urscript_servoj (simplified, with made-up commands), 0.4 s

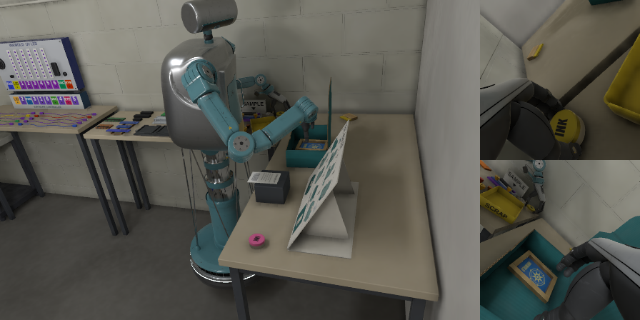R joints 38 34 -35 103 82 -72 -44, 444 -97 146, 2 23 -97, 14 96 23, 72, tips 15 3 124, 21 89 125, 4 89 125. L joints -32 28 32 117 55 -58 -26, 287 439 19, 0 0 -100, -98 17 0, 45, tips 16 -17 124, 21 -77 125, 4 -76 125. Torso joints 345. Base. Camera 462 -1526 811, -19 86 -47, 98 16 -12
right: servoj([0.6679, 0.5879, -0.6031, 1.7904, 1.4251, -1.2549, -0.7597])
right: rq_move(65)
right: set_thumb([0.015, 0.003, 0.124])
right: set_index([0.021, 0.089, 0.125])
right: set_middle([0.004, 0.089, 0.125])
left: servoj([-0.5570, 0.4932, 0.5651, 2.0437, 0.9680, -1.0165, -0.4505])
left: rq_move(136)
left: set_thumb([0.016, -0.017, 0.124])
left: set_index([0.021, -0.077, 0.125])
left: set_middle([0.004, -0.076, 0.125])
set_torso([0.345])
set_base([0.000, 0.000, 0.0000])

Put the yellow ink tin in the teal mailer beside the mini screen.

right: servoj([0.4779, 0.7903, -0.3367, 1.7521, 1.7795, -1.2630, -1.0104])
right: set_thumb([0.015, 0.004, 0.124])
right: set_middle([0.004, 0.090, 0.125])
left: servoj([-0.5810, 0.5250, 0.6270, 2.1321, 0.9904, -1.0867, -0.3815])
left: rq_move(177)
left: set_thumb([0.016, -0.032, 0.121])
left: set_index([0.021, -0.066, 0.123])
left: set_middle([0.004, -0.069, 0.124])
set_base([0.000, 0.000, -0.0003])
